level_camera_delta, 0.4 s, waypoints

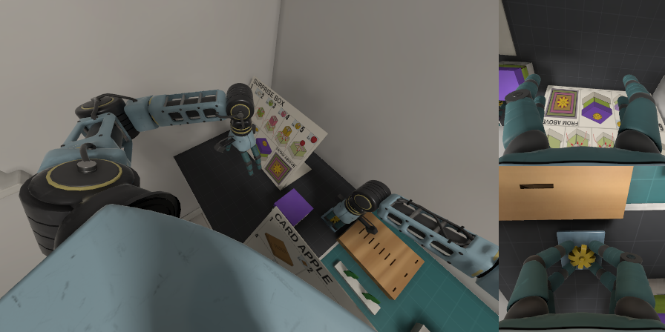R 327 641 174, 0 100 0, -83 0 -56, 20, tips 19 -18 131, 19 18 131, -19 18 130, -19 -18 130. L -23 474 342, 0 100 0, -63 0 78, 112, tips 19 66 131, 19 -66 131, -19 -66 131, -19 66 131. Base. Camera 665, 0 84 54, 100 0 0

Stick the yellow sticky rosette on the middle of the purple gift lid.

R497446501500499500485t500502499i500495498m500495498r500506498 L500500500500500500500t500500500i500500500m500500500r500500500 B500500500
